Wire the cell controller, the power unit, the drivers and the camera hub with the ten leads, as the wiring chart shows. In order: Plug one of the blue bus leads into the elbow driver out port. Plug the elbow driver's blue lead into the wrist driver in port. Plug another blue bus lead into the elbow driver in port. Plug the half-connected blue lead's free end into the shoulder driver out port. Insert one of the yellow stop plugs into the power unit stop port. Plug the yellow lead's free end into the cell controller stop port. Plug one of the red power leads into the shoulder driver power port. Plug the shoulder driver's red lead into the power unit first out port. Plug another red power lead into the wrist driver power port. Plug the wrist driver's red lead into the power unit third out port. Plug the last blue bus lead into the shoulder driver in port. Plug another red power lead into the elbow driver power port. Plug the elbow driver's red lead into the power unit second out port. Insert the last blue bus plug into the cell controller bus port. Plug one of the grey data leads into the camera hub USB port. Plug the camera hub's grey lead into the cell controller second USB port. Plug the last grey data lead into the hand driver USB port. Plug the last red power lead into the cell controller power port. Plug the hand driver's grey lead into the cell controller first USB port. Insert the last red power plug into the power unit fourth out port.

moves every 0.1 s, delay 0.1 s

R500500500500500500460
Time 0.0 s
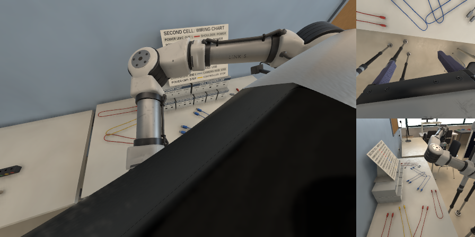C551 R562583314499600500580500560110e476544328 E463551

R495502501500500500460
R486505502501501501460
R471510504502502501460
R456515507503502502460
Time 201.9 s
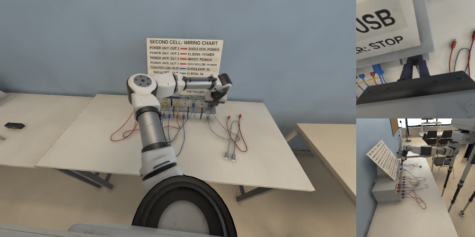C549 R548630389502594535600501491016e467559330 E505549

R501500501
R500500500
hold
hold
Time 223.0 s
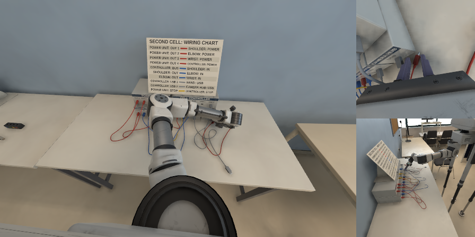C549 R556655378488579561590534474027e477582335 E505549

hold
hold
R500501500500500500473
hold
hold
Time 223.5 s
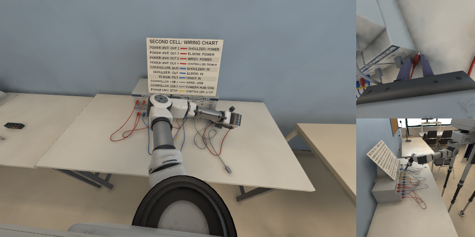C549 R555656378488579561590534474026e477582335 E505549

hold
hold
hold
hold
hold
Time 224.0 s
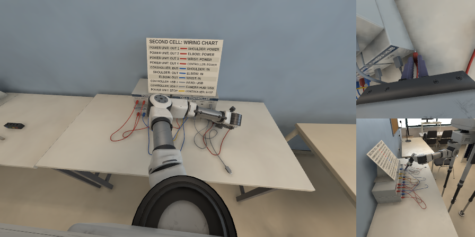C549 R556655378489579561590533473012e477582335 E505549

R501501501500501500500
R505500499500505499500
R511500497499510497500
R515499494497516494500
R519498490492524489500e472496492
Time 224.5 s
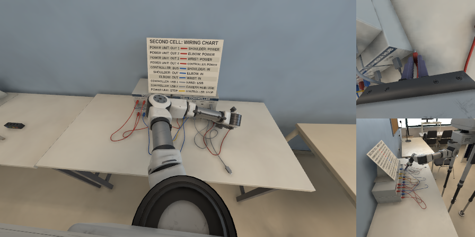C549 R558655377494579561589532467012e476582334 E505549

R519498487488531486500e461498487
R518498485486533486500e465499487
R516499486487530488500e475498490
R511501491491519492500e488499495
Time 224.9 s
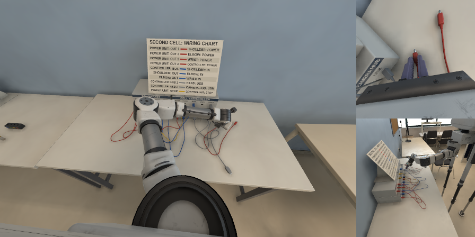C549 R565655372529585544572511431012e464582330 E505549

R505500497496508496514
hold
hold
R500500501
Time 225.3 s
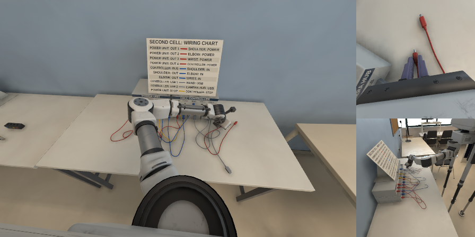C549 R568655370542585531559500420017e460582329 E505549

hold
hold
hold
hold
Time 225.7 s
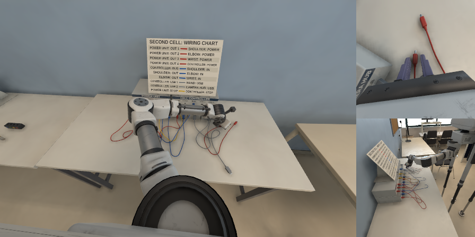C549 R568655370542585531560500420026e460582329 E505549

R501502501497502503500
R501505502495503506500
R501506502495503507500
R501505502496502507500
